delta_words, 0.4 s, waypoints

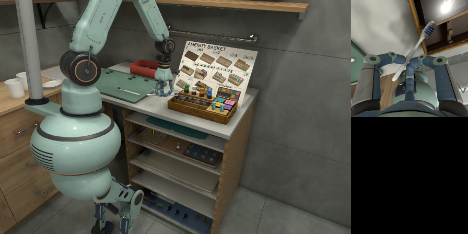R -53 502 1096, -4 100 -5, 15 -4 -99, 7, tips 0 -17 133, 6 5 132, -8 6 131. Base. Camera 1390, 1 50 87, 100 -2 0

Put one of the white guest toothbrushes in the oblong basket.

R right 94 near 53 tipnear 3 cw 28 tipright 2 close 7t500504498i499494498m500496499 B500500500
